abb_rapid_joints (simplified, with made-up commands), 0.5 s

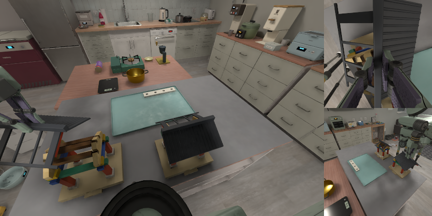R joints -98 111 58 103 61 113 -86, 530 265 1086, 2 2 -100, 93 -36 1, 13. Torso joints 605. Base. Camera 234 -25 1338, 68 -21 -70, -30 -95 0
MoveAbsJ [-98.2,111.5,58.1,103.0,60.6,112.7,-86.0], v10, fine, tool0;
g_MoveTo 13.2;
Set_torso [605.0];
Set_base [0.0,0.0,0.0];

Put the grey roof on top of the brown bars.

MoveAbsJ [-102.9,110.9,53.7,116.1,53.9,109.6,-114.7], v150, fine, tool0;
g_MoveTo 7.1;
Set_base [0.0,-0.1,0.0];
